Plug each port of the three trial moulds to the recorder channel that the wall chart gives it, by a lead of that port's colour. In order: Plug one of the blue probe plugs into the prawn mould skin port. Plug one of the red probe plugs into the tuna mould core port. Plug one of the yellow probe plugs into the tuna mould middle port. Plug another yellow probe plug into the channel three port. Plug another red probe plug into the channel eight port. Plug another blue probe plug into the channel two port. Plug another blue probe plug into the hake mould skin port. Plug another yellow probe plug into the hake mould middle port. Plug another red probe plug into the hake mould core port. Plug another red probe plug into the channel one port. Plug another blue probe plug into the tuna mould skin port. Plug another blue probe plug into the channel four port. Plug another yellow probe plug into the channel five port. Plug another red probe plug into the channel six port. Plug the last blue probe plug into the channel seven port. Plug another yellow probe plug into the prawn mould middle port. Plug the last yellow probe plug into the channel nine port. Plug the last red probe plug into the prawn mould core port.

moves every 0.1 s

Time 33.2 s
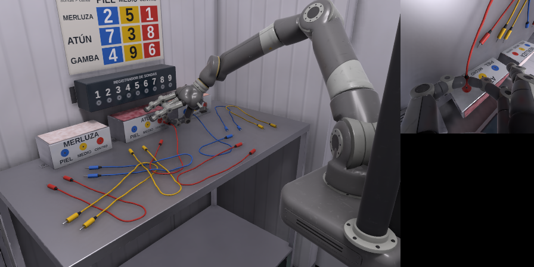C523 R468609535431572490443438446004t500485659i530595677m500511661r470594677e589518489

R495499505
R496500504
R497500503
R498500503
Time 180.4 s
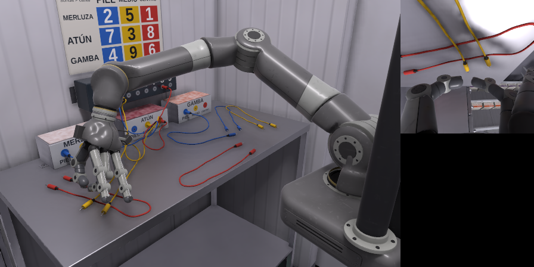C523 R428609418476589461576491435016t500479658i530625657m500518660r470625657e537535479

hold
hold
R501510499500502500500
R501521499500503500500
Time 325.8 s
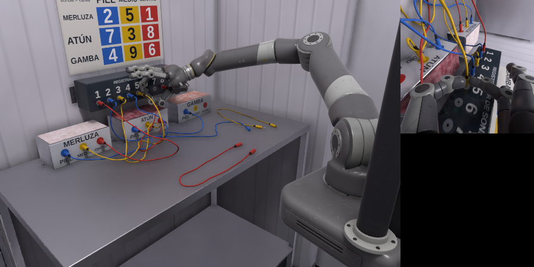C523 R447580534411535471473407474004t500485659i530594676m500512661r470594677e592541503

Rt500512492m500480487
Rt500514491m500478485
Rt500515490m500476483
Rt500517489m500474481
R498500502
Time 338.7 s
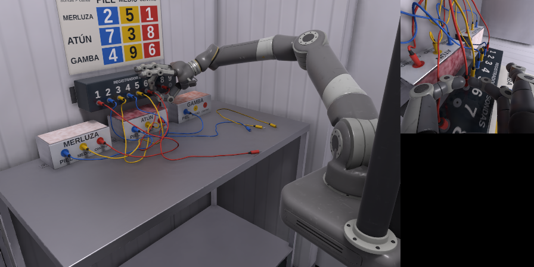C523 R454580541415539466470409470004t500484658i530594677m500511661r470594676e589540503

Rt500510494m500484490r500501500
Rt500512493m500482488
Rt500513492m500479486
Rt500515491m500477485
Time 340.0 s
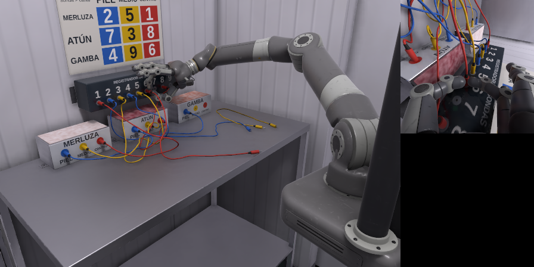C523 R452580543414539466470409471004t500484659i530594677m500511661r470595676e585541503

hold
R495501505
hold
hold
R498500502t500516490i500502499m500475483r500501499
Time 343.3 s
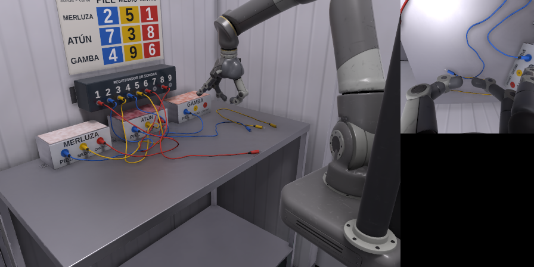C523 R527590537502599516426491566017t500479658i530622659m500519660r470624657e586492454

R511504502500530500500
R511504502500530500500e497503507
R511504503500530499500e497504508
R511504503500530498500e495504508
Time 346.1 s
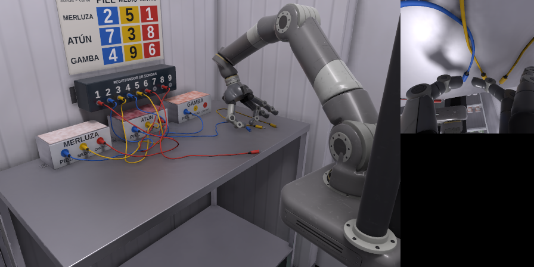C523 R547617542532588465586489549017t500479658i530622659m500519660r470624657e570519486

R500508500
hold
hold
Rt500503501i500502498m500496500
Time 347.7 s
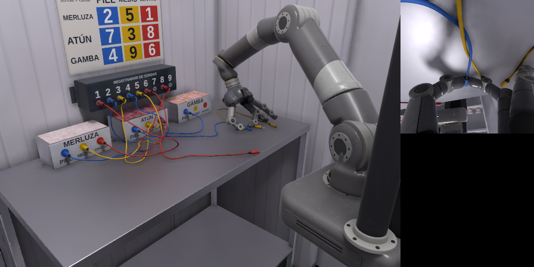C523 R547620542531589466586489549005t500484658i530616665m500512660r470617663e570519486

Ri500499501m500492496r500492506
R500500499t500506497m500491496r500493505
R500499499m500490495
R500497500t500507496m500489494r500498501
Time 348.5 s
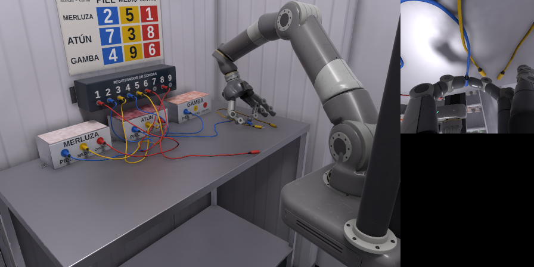C523 R547613542532589466586489550004t500484658i530613667m500512660r470605671e571517485

R495464502503488503500i500494504r500494503
R492461500505478504500i500496502r500493503
R490470498506472505500
R489484497506469507500t500509495i500496502m500485492r500496502
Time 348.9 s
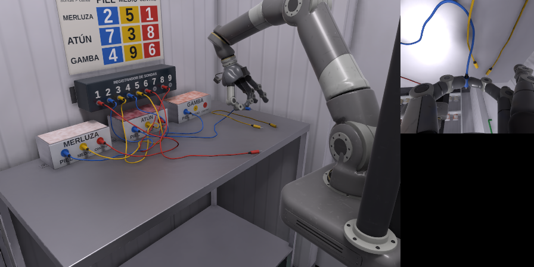C523 R543598542533593485564490576004t500484658i530607670m500512660r470596675e572507475

R490492497505469508500t500511494i500493504m500483490
R491494496504469508500t500512493i500492504m500482489
R491495496503469508500t500513492m500481488r500501500
R490496497502469508500m500480488r500502499e517486482
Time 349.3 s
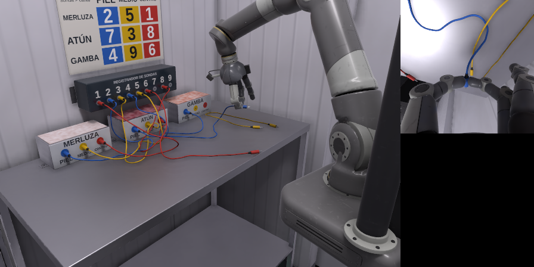C523 R539596541524597504522491597004t500484659i530599674m500511660r470596676e578498465

R490496497501468507500t500514491i500499500m500479487r500503499
R491496497500468506500m500479486r500502499
R490496497499468505500t500515490m500478485
R490496498499468503500
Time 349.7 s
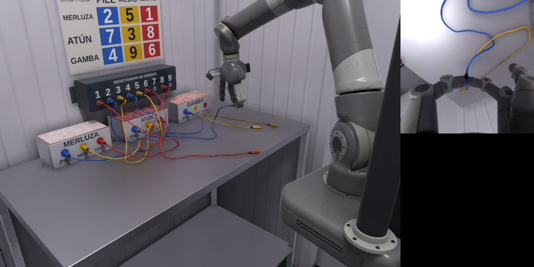C523 R534594540512599512473491596004t500484659i530598674m500511661r470598675e584494459

R490496498500468502500t500516490i500499501m500477485
R490496497500467501500m500476484r500499500
R490496498500467500500
R489496498500468500500t500517489i500498501m500475483r500498501
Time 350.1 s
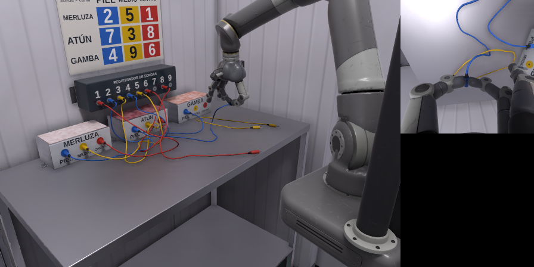C523 R529593539504599516430491571004t500484659i530598675m500511661r470597675e587493456

R488496497501468501500e510498497
R487494497502468503500
R484493496504468506500t500517488i500498501r500498501
R480493495506469509500
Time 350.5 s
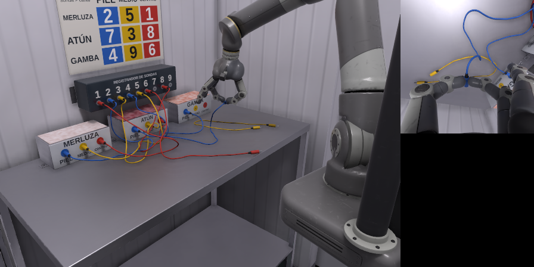C523 R524591537492598519407486535004t500484659i530596676m500511661r470596676e591491454

R476491494506472514500
R473491494506475519500
R471491495505477522500e532505506
R469490495503479524500
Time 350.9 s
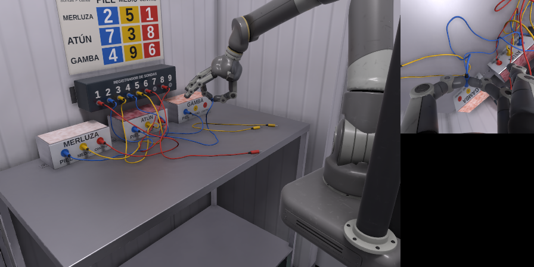C523 R509586534456588517410457490004t500484659i530595676m500511661r470595676e601491453

R468489496501480526500e543522531
R467488496499480528500e540530539
R465489497496480528500e533539549
R464490500494480527500e522547556
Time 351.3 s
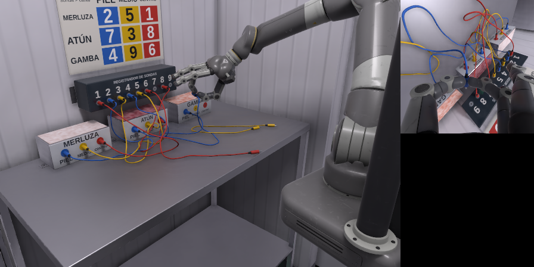C523 R494580531424565495440426469004t500484659i530595676m500511661r470595676e615503469

R459493506492481525500e502553560
R454496512490482522500e481555560
R456502519492487516500e469548550
R463506523495494509500e468538535
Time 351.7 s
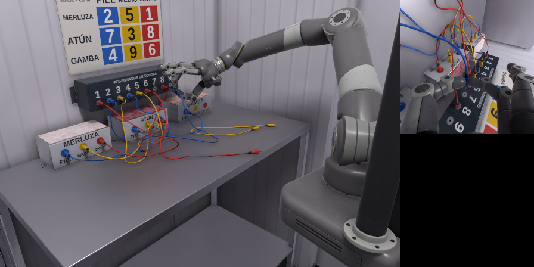C523 R477578536414542471467411468004t500484659i530595676m500511661r470595676e609524492

R475505519e476527522
R485504515e484516512
R493502509t500516489i500499500m500476484r500499500e492507505
Rt500513491i500497501m500481488r500497501e498502502
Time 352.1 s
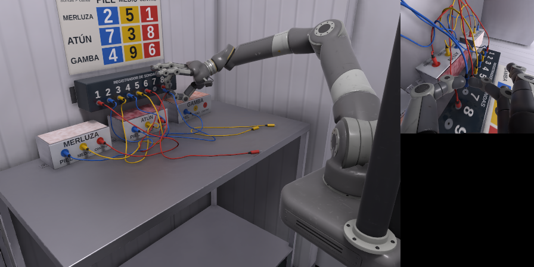C523 R469580542413538469471409470004t500484659i530594677m500511661r470594677e600532499

Rt500509494i500496502m500487493r500496501
Ri500498501m500488493r500499501
Ri500501500r500501500
R499501500i500502499
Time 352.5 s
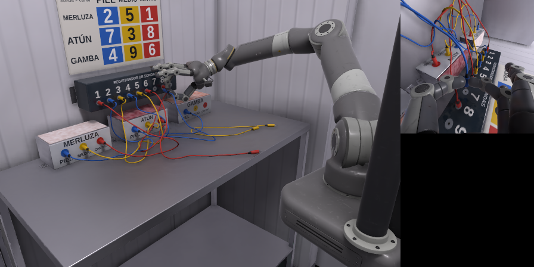C523 R469580542413538469471409470004t500484659i530592678m500512661r470593677e601532499

R497501501
R497501501
R498500501
Rr500501499
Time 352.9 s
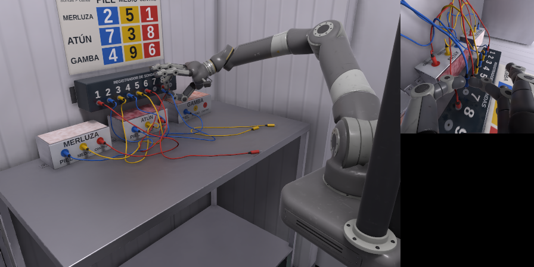C523 R468580542413538469471409470004t500485659i530594677m500512661r470593677e600532499

hold
hold
R491500507498499502500
R482501513496498504500
R484504511
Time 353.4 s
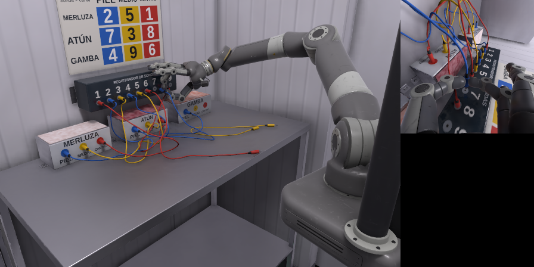C523 R464580545413535467473408472004t500485659i530594677m500512661r470594676e595537502

R492501506t500509495m500486492r500501500
R497498503i500501499
R497500503
R497500503
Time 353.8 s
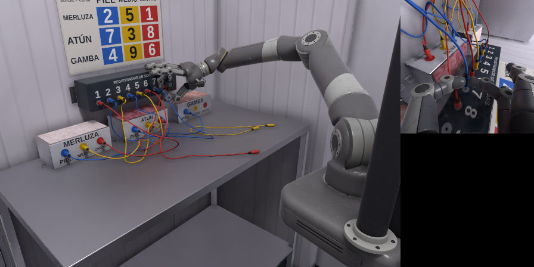C523 R461581547412534466474407473004t500484659i530594676m500511661r470595676e592540503

R498499503
Rt500510494m500484491
R500500503t500512493m500482489
R500499503t500514492m500479487
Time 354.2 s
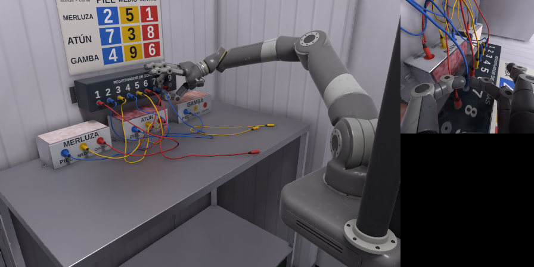C523 R461581548412534466474407473004t500484659i530595676m500511661r470595676e591540503

R500499503t500515490m500477484
R500499504t500517489m500475483
R500498504t500518488m500474481
hold
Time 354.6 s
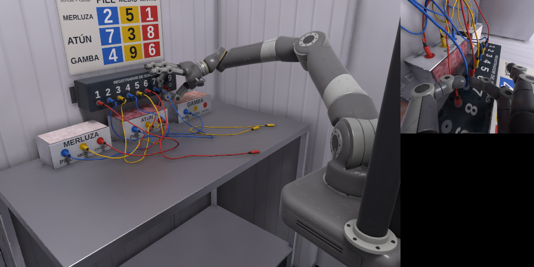C523 R461580548412534466474407473004t500484659i530595676m500511661r470595676e591540503

R500499503
R500499503
hold
hold
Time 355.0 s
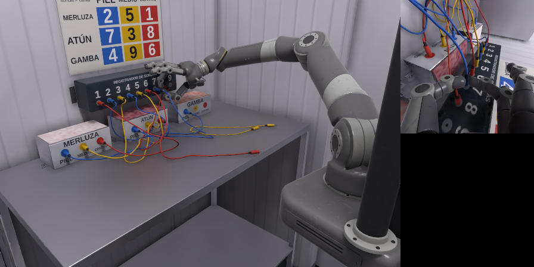C523 R461580549412534466474407473004t500485659i530595676m500511661r470595676e591541503

R498499504
R496499506
R495499507
R495499507
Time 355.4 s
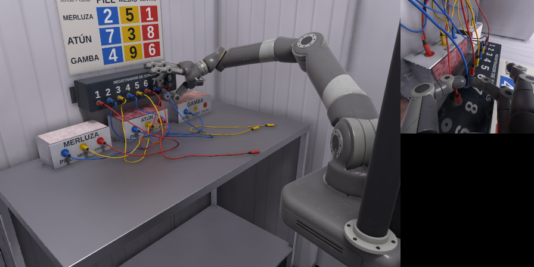C523 R460580550412534466474407473004t500485659i530595676m500511661r470595676e589541504

R494499507
R493500508
R493500507
R493500507
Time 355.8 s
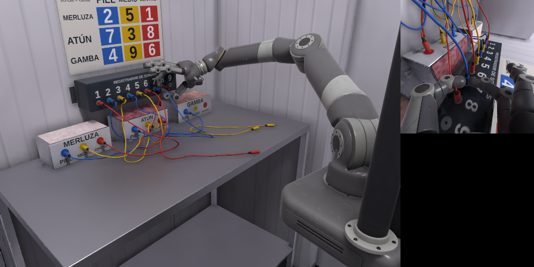C523 R460580551412535466474407473004t500485659i530595676m500511661r470595676e587542504

hold
hold
hold
R499500501m500474482
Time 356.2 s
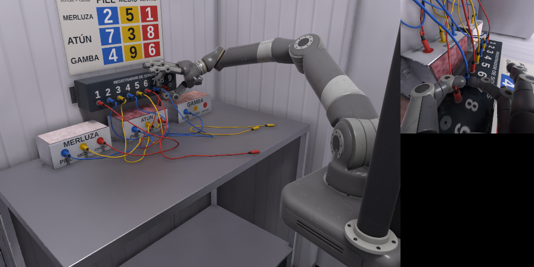C523 R459580551412535467474407473004t500485659i530595676m500511661r470595676e587543504

R501500499t500513491i500508497m500481487r500508496
R502500498t500504496i500517491m500494495r500519489
R502500497t500497499i500522487m500504499r500522486
R502500495501499500500t500496499i500520486m500506499r500519487
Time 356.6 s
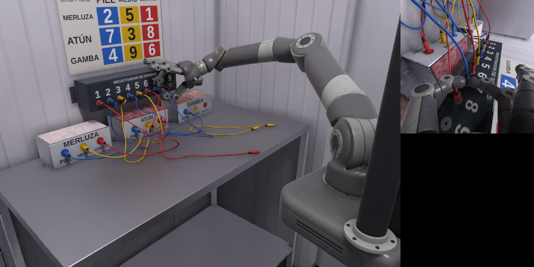C523 R460580550412535467474407473005t500484658i530613666m500512660r470613665e588542504

R503500492502500499500t500495499i500515489m500507499r500513491
R503501491503500498500i500509493m500504500r500508494
R503501491502500497500m500501500r500504496
R502501494501500498500r500502498
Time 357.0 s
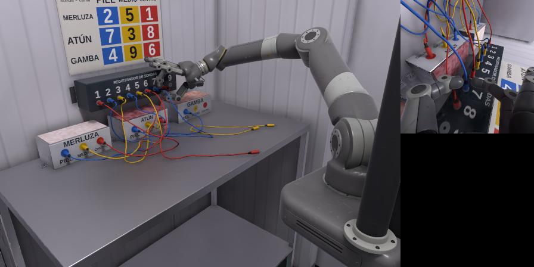C523 R461581547413538469471409470015t500480657i530625657m500518660r470623658e591537502

Rt500501500
hold
hold
Rt500504500m500496500
Rt500505500m500495500
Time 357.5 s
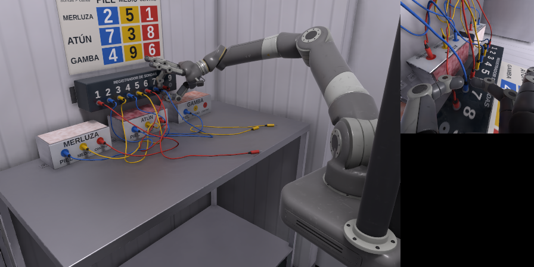C523 R461581547413538469471409469011t500482658i530625657m500516660r470625656e592537501

hold
Rt500504500m500495500
Rt500499500m500495500
Rt500498500m500495500
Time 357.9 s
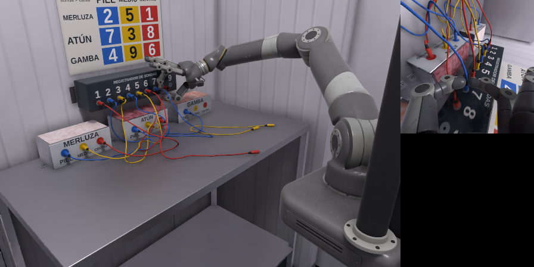C523 R461581547413538469471409470003t500484658i530625657m500510660r470625656e592537502

Rt500499500m500499500
Rt500506497i500498502m500492495r500497503
Rt500513494i500495505m500483489r500493506
Rt500517491i500491508m500477484r500493506
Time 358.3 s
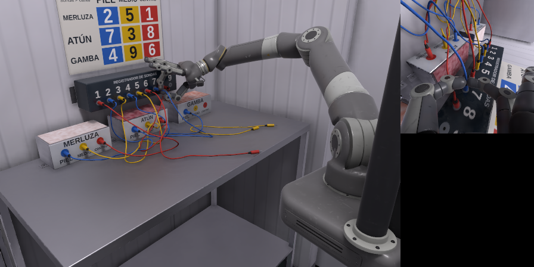C523 R461581547413538468471409469000t500486657i530622660m500508659r470621660e592537501

Rt500515491i500491507m500479485r500492506
Rt500514492i500492506m500480486r500492506
Rt500510494i500492506m500484490r500492506
Rt500507496i500492505m500489494r500492505
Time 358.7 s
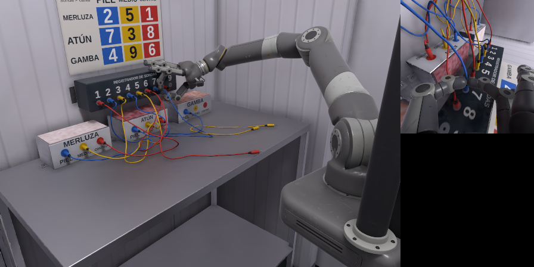C523 R461581547413538468471409470000t500487657i530612668m500508659r470612667e592537501

Ri500492505r500492505
R499500502r500492505
R497500503i500494504r500492505
R496500504t500509495i500494503m500486492r500492505
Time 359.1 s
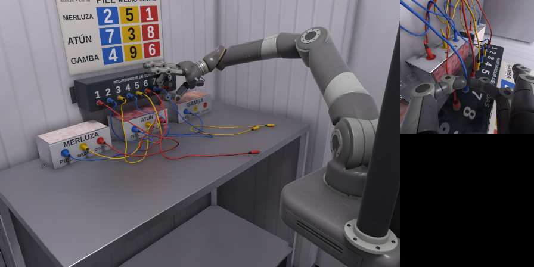C523 R461581547413538468471409470000t500486658i530604673m500508660r470602673e591537502

R496500505t500510494i500496502m500484490r500494503
R495500506t500512493m500482488r500497501
R494499507t500513492i500498501m500479486
R493499508t500515491i500497501m500477484r500498501
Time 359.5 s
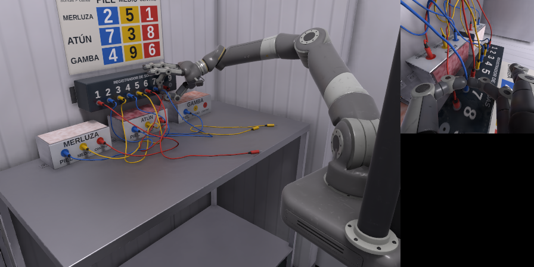C523 R461581547413538468471409470000t500487657i530600674m500508660r470597675e590538502

R492499509m500476484r500497501
Ri500497501
Ri500497501
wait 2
R496499504t500513492i500502499m500479486r500503499
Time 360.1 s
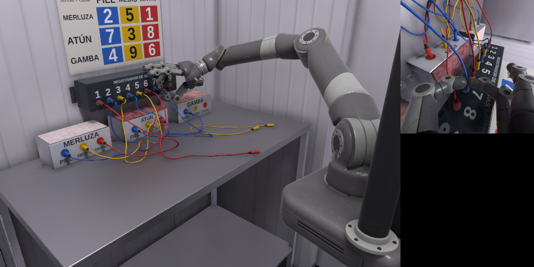C523 R460581547413538468471409470000t500487657i530595676m500508660r470594676e590538502

R500500500t500505496i500514493m500491493r500514493
R500500499t500496500i500522487m500505499r500521487
Rt500493501i500520488m500510500r500524484
Rt500492501i500516489m500511501r500518487
